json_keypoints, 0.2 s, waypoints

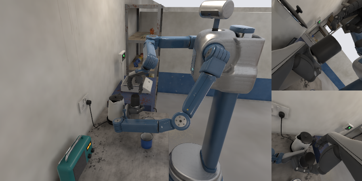R 608 250 313, 1 0 -100, 77 -64 0, 85, tips 21 14 177, 34 120 178, 9 120 178, -14 57 94, -30 56 85. L 559 213 143, -82 -57 -2, -57 82 -4, 1, tips 23 -47 170, 28 -75 174, 6 -64 170, -17 -75 173, -39 -126 155. Camera 406 1387 869, 15 -89 -44, -98 -17 0
{"right": {"points": [607.0, 249.8, 432.7, 567.6, 283.5, 312.5, 648.0, 216.2, 313.0], "thumb": [21.3, 13.6, 176.7], "index": [33.6, 119.7, 178.0], "middle": [9.5, 119.9, 177.7], "ring": [-14.0, 57.0, 94.0], "little": [-29.8, 55.7, 84.8]}, "left": {"points": [657.6, 281.4, 145.8, 553.0, 221.7, 142.9, 564.9, 204.5, 143.8], "thumb": [23.1, -47.1, 170.1], "index": [28.0, -75.1, 174.1], "middle": [6.3, -63.7, 170.4], "ring": [-17.3, -74.6, 172.6], "little": [-39.1, -125.9, 155.3]}}

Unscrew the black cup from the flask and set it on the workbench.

{"right": {"points": [606.3, 252.0, 422.5, 567.0, 285.5, 302.2, 647.1, 218.5, 302.7], "thumb": [21.6, 13.5, 176.6], "index": [33.6, 118.7, 178.0], "middle": [8.5, 118.9, 177.7], "ring": [-14.1, 57.1, 93.2], "little": [-29.4, 55.7, 84.9]}, "left": {"points": [656.0, 281.8, 143.1, 551.9, 221.4, 141.5, 563.3, 205.0, 142.4], "thumb": [24.1, -76.1, 160.1], "index": [28.0, -52.1, 164.1], "middle": [6.5, -62.9, 169.5], "ring": [-17.5, -74.9, 172.8], "little": [-37.1, -124.9, 155.3]}}
